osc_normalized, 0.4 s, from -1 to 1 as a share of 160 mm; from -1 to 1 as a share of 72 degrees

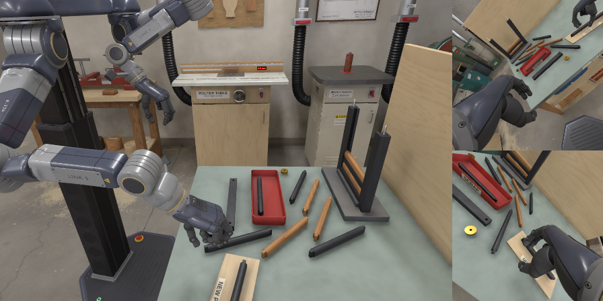R 517 -352 104, 0 0 -100, 94 33 0, 36, tips 15 21 124, 24 72 125, 7 72 125, -10 40 66, -21 39 60. L 254 2 248, -1 1 -100, -100 0 1, 33, tips 15 -23 124, 23 -71 125, 6 -70 125, -10 -41 66, -22 -39 59. Base. Camera 671 -783 578, -20 86 -47, 98 22 -3

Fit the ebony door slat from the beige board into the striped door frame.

[0.300, -0.310, -0.181, 0.002, -0.004, -0.209, 0.25, 0.000, 0.000, 0.000, 0.000, 0.000, 0.000, 0.000, 0.000, 0.000, 0.000, 0.000, 0.000, 0.000, 0.000, 0.000, 0.000, 0.000, 0.000, 0.000, 0.000, 0.000, 0.30, 0.000, 0.000, 0.000, 0.000, 0.000, 0.000, 0.000, 0.000, 0.000, 0.000, 0.000, 0.000, 0.000, 0.000, 0.000, 0.000, 0.000, 0.000]
